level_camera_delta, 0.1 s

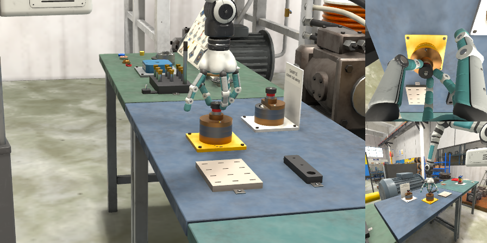R 101 427 1601, 0 100 0, 76 0 -65, 33, tips 0 -24 145, 90 -29 145, 17 15 144, -7 26 145, -89 -29 145. Base. Camera 542, 1 29 96, 100 -2 0

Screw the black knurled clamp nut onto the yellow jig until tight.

R499500500500479500497t500500500i500500500m496500499r500500500l500500500 B500500500
